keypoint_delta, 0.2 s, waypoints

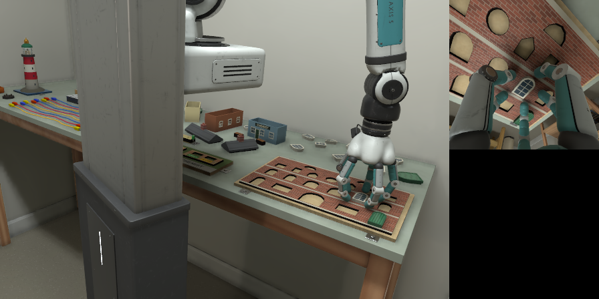R 342 365 735, 0 100 0, 61 0 -79, 59, tips 0 -36 147, 40 -13 146, 21 29 147, -24 33 146, -38 -12 146. Base. Camera 1244, 2 35 94, 100 -6 0

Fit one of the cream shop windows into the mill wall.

R504491507497500503502500496t500499500i499501500m501502500r501498500l501500500
